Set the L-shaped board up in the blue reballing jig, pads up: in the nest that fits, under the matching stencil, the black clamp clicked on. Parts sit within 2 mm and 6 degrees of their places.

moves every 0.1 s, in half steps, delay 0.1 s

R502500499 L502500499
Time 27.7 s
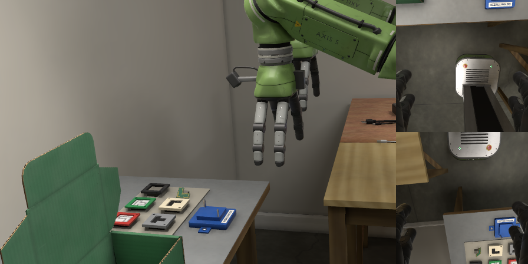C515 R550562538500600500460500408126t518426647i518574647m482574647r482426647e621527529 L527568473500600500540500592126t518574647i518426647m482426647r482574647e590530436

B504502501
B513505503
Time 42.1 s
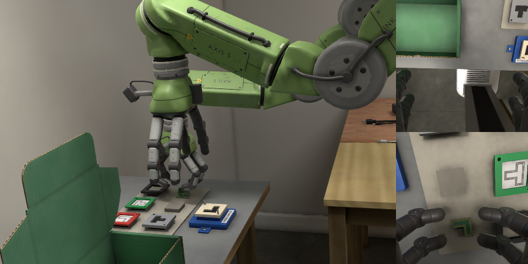C515 R474612547494600503410494542037t518474631i518527630m482526631r482473631e553549532 L482568463500600500533500594126t518574647i518426647m482426647r482574647e549530433

R506540500501478502500
R504530501501488502500
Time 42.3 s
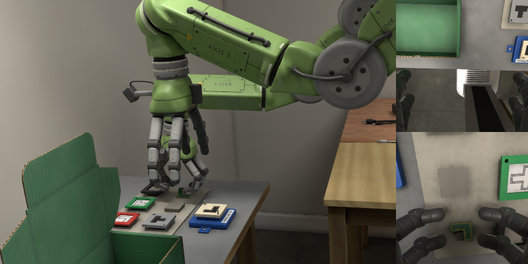C515 R474617547493600503406493533037t518474631i518527630m482526631r482473631e554551532 L482568463500600500533500594126t518574647i518426647m482426647r482574647e549530433

R504518501
hold
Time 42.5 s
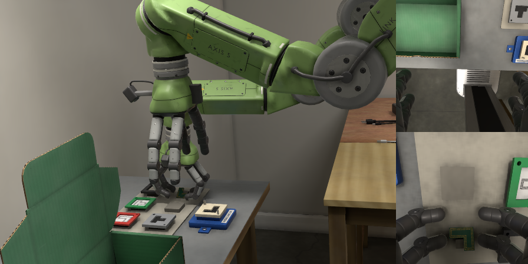C515 R474620547493600502405493530037t518474631i518527630m482526631r482473631e554551532 L482568463500600500533500594126t518574647i518426647m482426647r482574647e549530433

hold
hold
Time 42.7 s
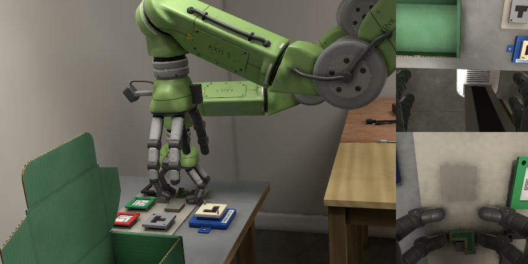C515 R474621547493600503405492530037t518474631i518527630m482526631r482473631e554551532 L482568463500600500533500594126t518574647i518426647m482426647r482574647e549530433

Rt500505500i500495500m500495500r500505500
hold
Rt500504500i500495500m500495500r500505500
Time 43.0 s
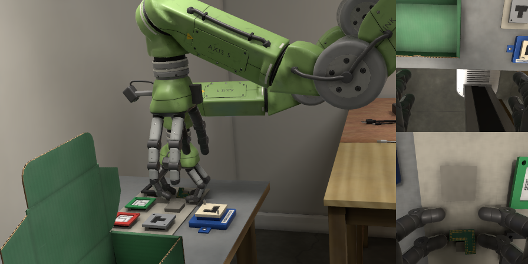C515 R474621547493600503405492530035t518475631i518526630m482525631r482474631e554551532 L482568463500600500533500594126t518574647i518426647m482426647r482574647e549530433

Rt500502500i500496500m500496500r500504500
Rt500502500m500499500r500501500
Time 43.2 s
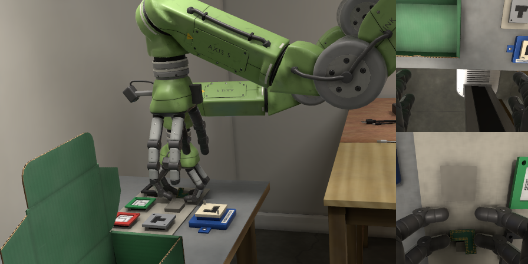C515 R474621547493600503405492530028t518478631i518522630m482522631r482478631e555551532 L482568463500600500533500594126t518574647i518426647m482426647r482574647e549530433

Rt500499500i500499500
Rt500499499i500497499m500496498r500504498
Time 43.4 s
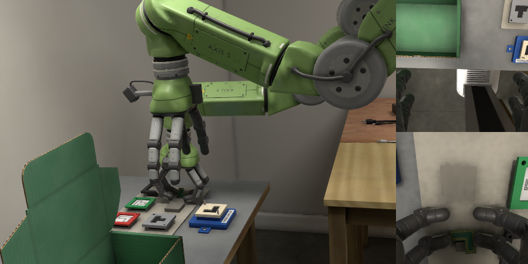C515 R474620547493600503405492530024t518480631i518520630m482522631r482478631e554551532 L482568463500600500533500594126t518574647i518426647m482426647r482574647e549530433

Rt500500499i500496498m500494497r500506498
Rt500501499i500496498r500506498
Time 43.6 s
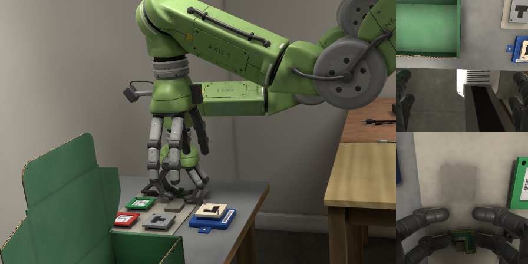C515 R474620547493600503405492530024t518478630i518519630m482522631r482478630e555551532 L482568463500600500533500594126t518574647i518426647m482426647r482574647e549530433

hold
hold
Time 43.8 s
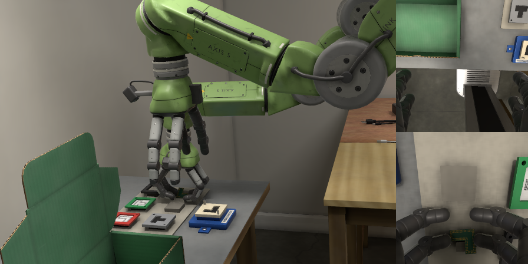C515 R474620547493600503405492530021t518479630i518516628m482522631r482478631e554551532 L482568463500600500533500594126t518574647i518426647m482426647r482574647e549530433

hold
R502492499
R502480499
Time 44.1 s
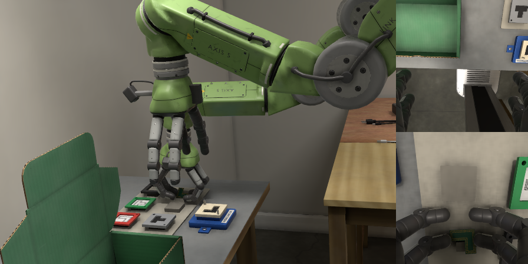C515 R474620547493600503405492530020t518479629i518516628m482522631r482478631e555551532 L482568463500600500533500594126t518574647i518426647m482426647r482574647e549530433

R500468500
R500462500
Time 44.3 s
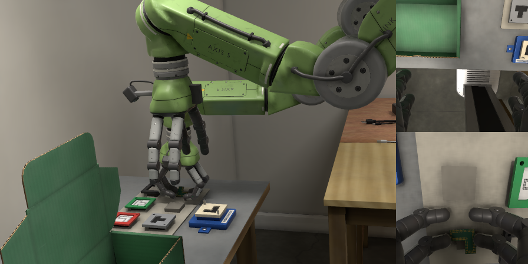C515 R474619547493600502405492530020t518479629i518516628m482522631r482478631e555551532 L482568463500600500533500594126t518574647i518426647m482426647r482574647e549530433

R502462499
R502464499
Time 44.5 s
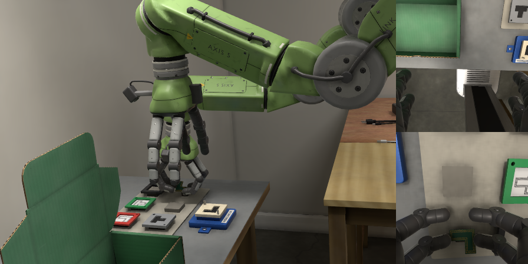C515 R474615547492600502405492530020t518479629i518516628m482522631r482478631e555550532 L482568463500600500533500594126t518574647i518426647m482426647r482574647e549530433

R511466490496484499500
R525466470485458501500
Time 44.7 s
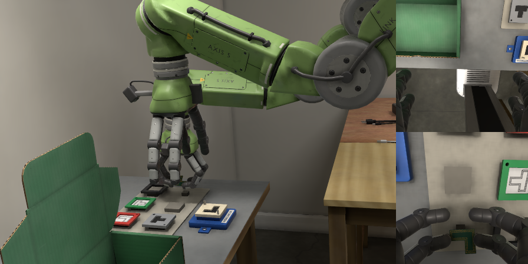C515 R474611547492600503405492530020t518479629i518516628m482522631r482478631e555550532 L482568463500600500533500594126t518574647i518426647m482426647r482574647e549530433

R538474452478434497500
R545486443475418494500
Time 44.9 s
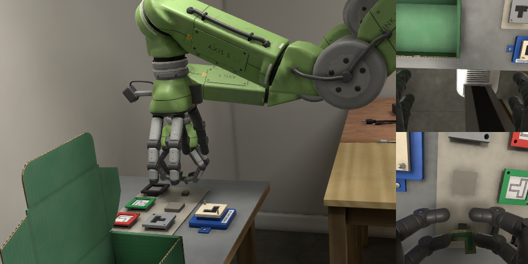C515 R476608544492600497402493517020t518479629i518516628m482522631r482478631e557549532 L482568463500600500533500594126t518574647i518426647m482426647r482574647e549530433

R547498436473412491500
R548502434474410486500
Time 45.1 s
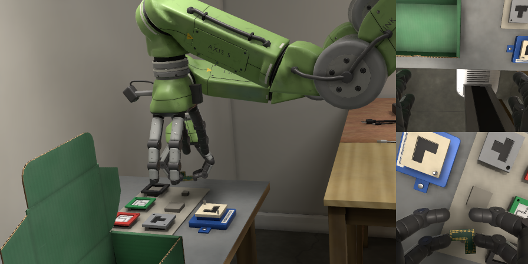C515 R482606536498599484402495481020t518479629i518516628m482522631r482478631e559548531 L482568463500600500533500594126t518574647i518426647m482426647r482574647e549530433

R546500432474410482500
R546500432479410478500
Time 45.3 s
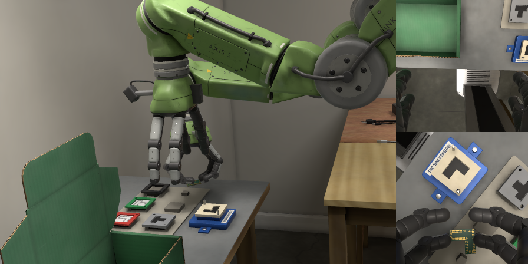C515 R486606531506597478409496458020t518479629i518516628m482522631r482478631e558547531 L482568463500600500533500594126t518574647i518426647m482426647r482574647e549530433

R544504433483412476500
R541512438487416475500
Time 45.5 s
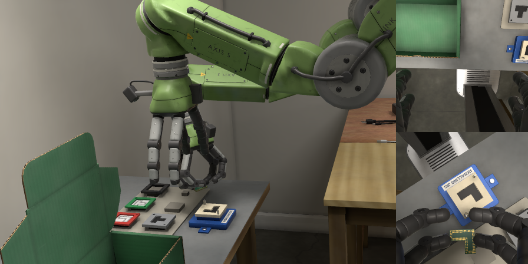C515 R493606522525594476433498426020t518479629i518516628m482522631r482478631e553543530 L482568463500600500533500594126t518574647i518426647m482426647r482574647e549530433

R532520452491436480500
R520526474495466487500
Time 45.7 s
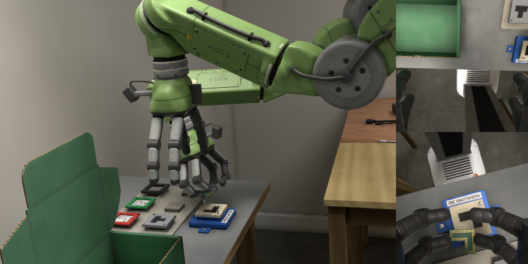C515 R496607517536591479452499412020t518479629i518516628m482522631r482478631e550541529 L482568463500600500533500594126t518574647i518426647m482426647r482574647e549530433

R509524490498488494500
L503498501
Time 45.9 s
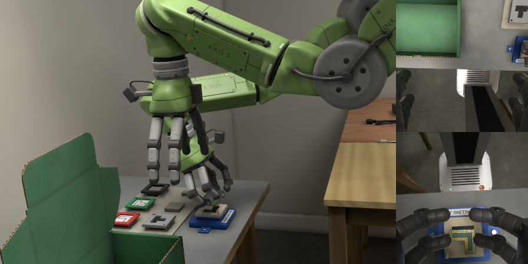C515 R499611514544588484466500406020t518479629i518516628m482522631r482478631e546541527 L482568463500600500533500594126t518574647i518426647m482426647r482574647e549530433

hold
R503500501501500502500
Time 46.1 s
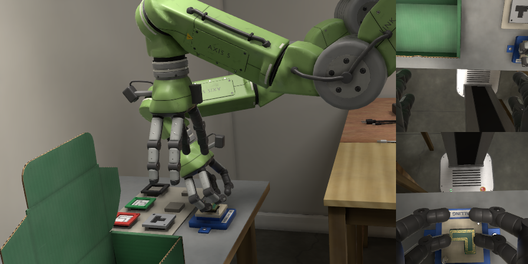C515 R498612514545588484466500406020t518479629i518516628m482522631r482478631e546541527 L482568463500600500533500594126t518574647i518426647m482426647r482574647e549530433

hold
Re494486500
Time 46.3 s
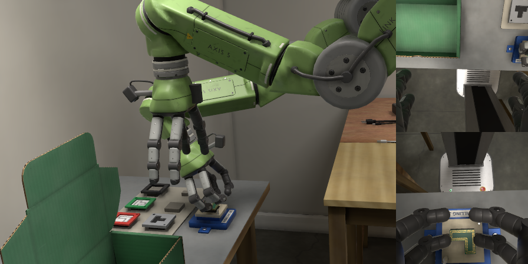C515 R499612514544588484466500406020t518479629i518516628m482522631r482478631e546541527 L482568463500600500533500594126t518574647i518426647m482426647r482574647e549530433

hold
R502498499
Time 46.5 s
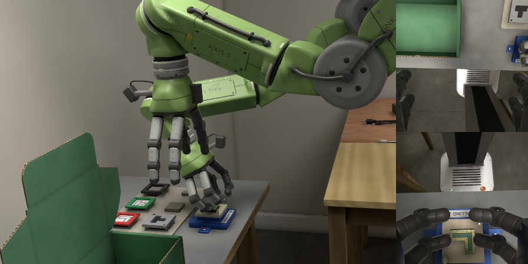C515 R499612514544588484466500406020t518479629i518516628m482522631r482478631e546540527 L482568463500600500533500594126t518574647i518426647m482426647r482574647e549530433

R502498499500500500500
hold
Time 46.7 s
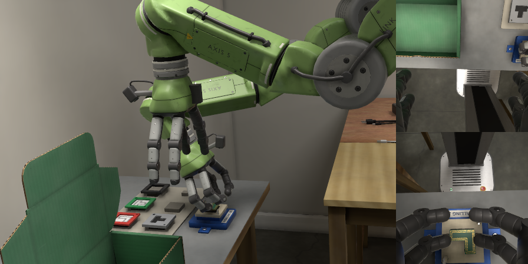C515 R499612514544588484466500406020t518479629i518516628m482522631r482478631e546540527 L482568463500600500533500594126t518574647i518426647m482426647r482574647e549530433

R501502502
R501506502
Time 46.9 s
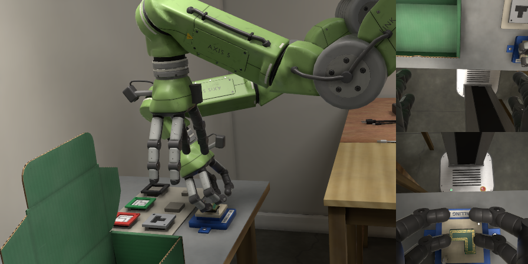C515 R498612514544588484466500406020t518479629i518516628m482522631r482478631e546540527 L482568463500600500533500594126t518574647i518426647m482426647r482574647e549530433

R500508500
R502510499
